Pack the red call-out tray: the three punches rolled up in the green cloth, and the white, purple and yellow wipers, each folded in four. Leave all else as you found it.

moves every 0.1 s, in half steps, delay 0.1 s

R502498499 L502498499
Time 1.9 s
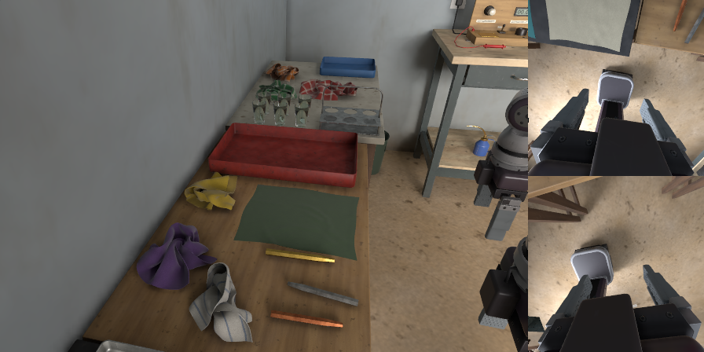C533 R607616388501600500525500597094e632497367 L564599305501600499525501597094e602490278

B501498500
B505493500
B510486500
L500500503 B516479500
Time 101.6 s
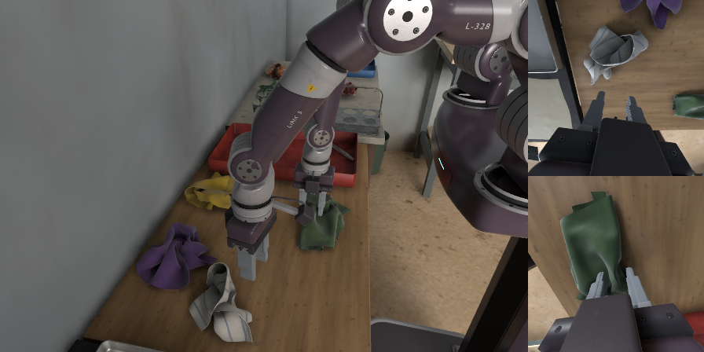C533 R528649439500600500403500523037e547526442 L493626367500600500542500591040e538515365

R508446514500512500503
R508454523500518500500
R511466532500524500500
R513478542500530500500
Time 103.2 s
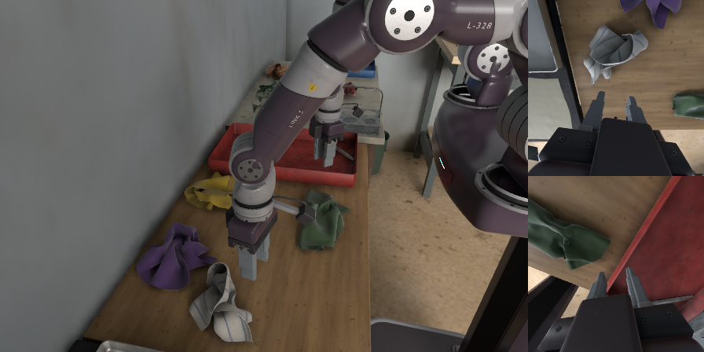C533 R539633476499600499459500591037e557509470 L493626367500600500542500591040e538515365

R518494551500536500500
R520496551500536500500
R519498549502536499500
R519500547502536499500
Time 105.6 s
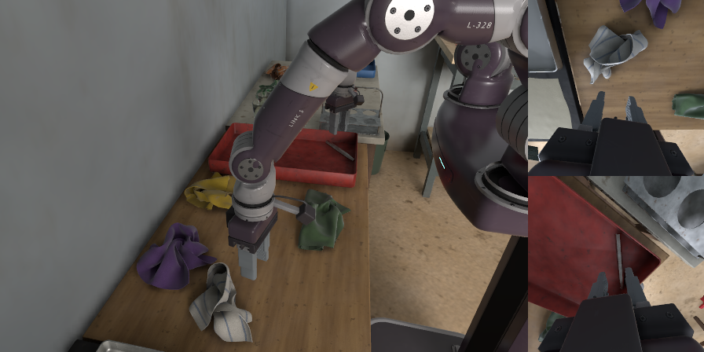C533 R558636527499600500583501555034e576514507 L493626367500600500542500591040e538515365

hold
hold
R501498498
R501498496
R500498494
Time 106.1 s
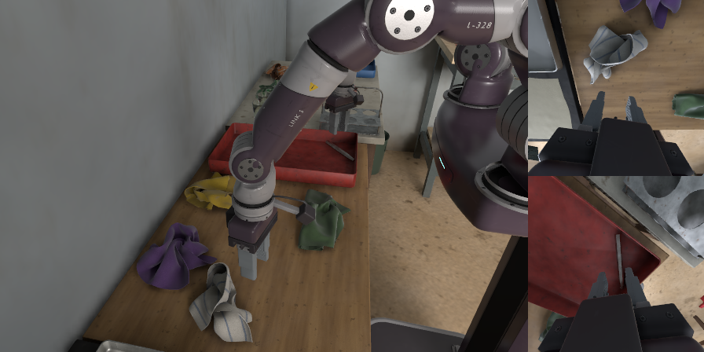C533 R558636527499600499583501555034e576514507 L493626367500600500542500591040e538515365

hold
hold
hold
R501498496500496500500 L505500503500502500500
R499496490500490500500 L510502506500506500500
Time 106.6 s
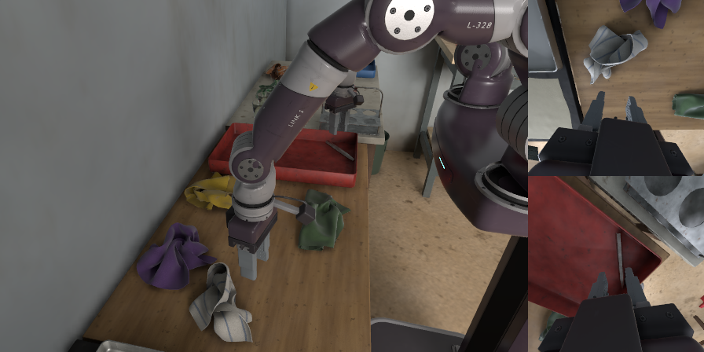C533 R558636527499600499583501555034e576514507 L493626367500600500542500591040e538515365

R499496480500482500500 L515502510500510500500
R499496471502474499500 L521504515500514500497
R499494465502468499500 L526506522502518499500
R500492461500464500500 L527506526502522499500
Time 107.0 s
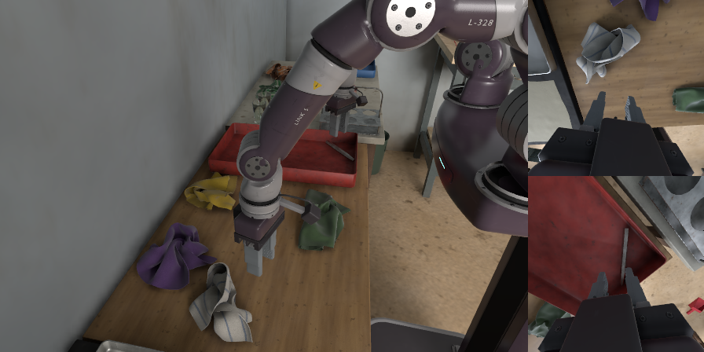C533 R557636522500600500574500568034e575513504 L496627370500600500549500587037e539515367

R498492459500462500500 L529508525500522500500
R498494459500460500500 L529508525500522500500
R498494459500460500500 L530506527500522500500
R498494459500462500500 L530506527500522500500
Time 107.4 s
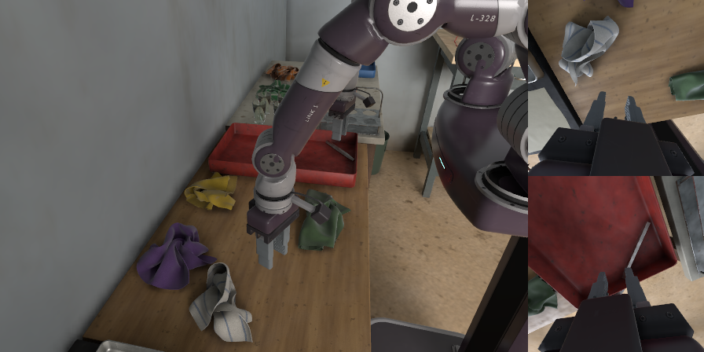C533 R557634514500600500551500586034e573511500 L502629376500600500563500578037e541514370

R498494459500462500500 L531508525500522500500
R500494459500462500500 L529508525502520499497
R498494461500462500500 L532508527501520498500
R498494459499462498500 L529506525500522500500
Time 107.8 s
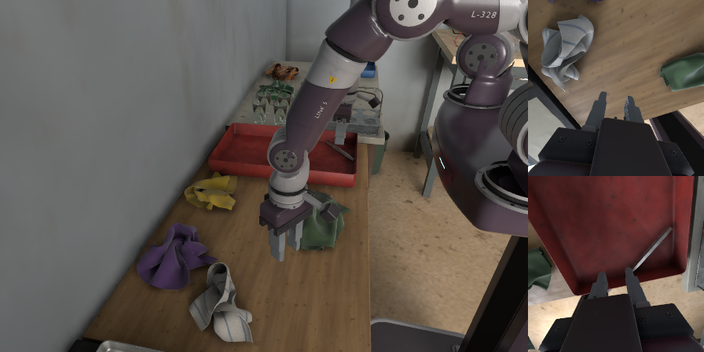C533 R556634506500600500528500596034e570509495 L508631381500600500573500568034e543513374

R497496457500462500500 L527506526500524500500
R497498457500462500500 L527506526500522500500
R497500455500462500500 L527508524500522500500
R496502453500462500500 L527506524502522499500
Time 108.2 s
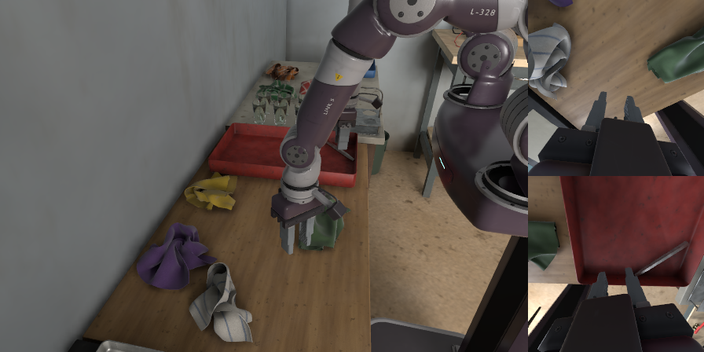C533 R555633497500600500499500600034e568507489 L513632387500600500584500555034e546513378

R496506453500462500500 L525506523502522499500
R496506452500462500500 L525506523500524500500
R496506452500462500500 L525506524500524500500
R497508451500462500500 L525506524500522500500
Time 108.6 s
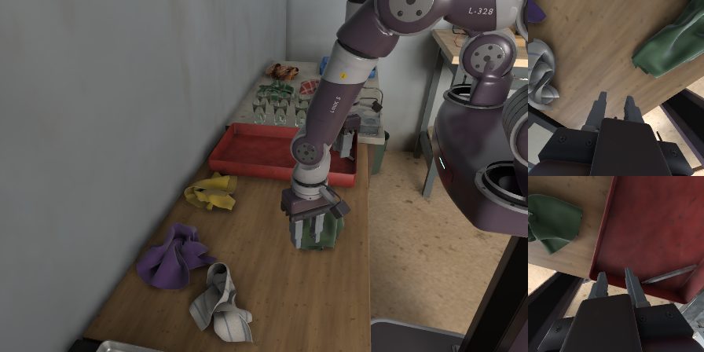C533 R553634486500600500467500594034e564508482 L519634393500600500593500537034e547514381

R497508451500462500500 L525506523502522499500
R497506451500460500497 L525506523502524499497
R497508451500462500497 L525506523500522500500
R499508451500462500500 L525506523500522500500
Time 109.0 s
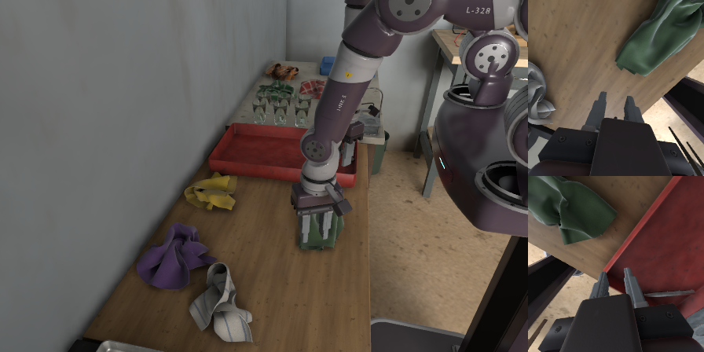C533 R552636476500600500441500581031e562509474 L524636398500600500598500521031e549514385

R500508452500462500500 L525506523500524500500
R498508453500462500500 L526506522500524500500
R497508451500462500500 L527506524502522499500
R499508451498460501500 L525506524502522499500
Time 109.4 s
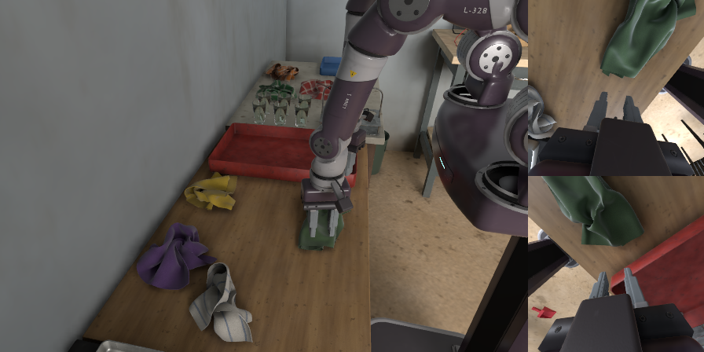C533 R551638466501600501421500561031e561511465 L529638403500600500600500503031e551515389

R498506453498462501500 L525506523500524500500
R498508455498462501500 L523506523500524500500
R500508459501466502500 L522504521502520499500
R501506463501472502500 L521504517502516499500
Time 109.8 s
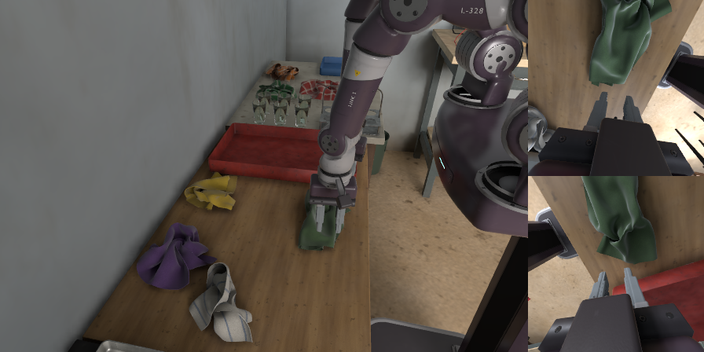C533 R550639456501600500406501535031e559512457 L534639408500600500599500486031e554516393

R501502473498480501500 L516502512500512500500
R502502483498486501500 L510502508500508500500
hold
R501500498500498500500
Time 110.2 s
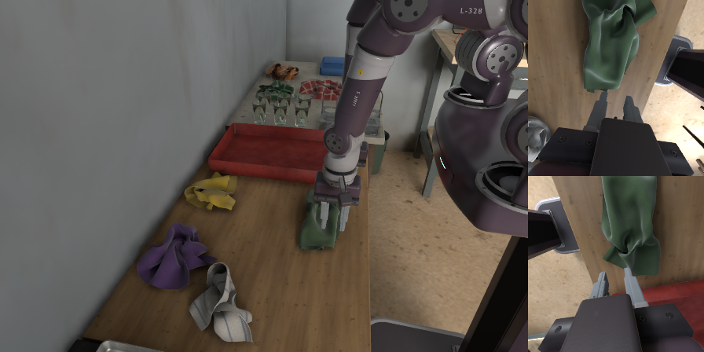C533 R549640451500600500402500522031e559514452 L537640411500600500598500478031e555517396

R504498499 L502498499
hold
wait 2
R502500501
hold
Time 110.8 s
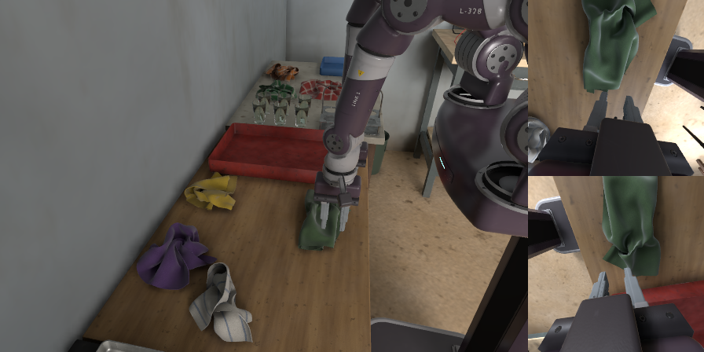C533 R550640451500600500402500522031e559514452 L537640411501600500598500479031e555517396

R501498502
hold
hold
hold
R503506497 L502506499501500502497
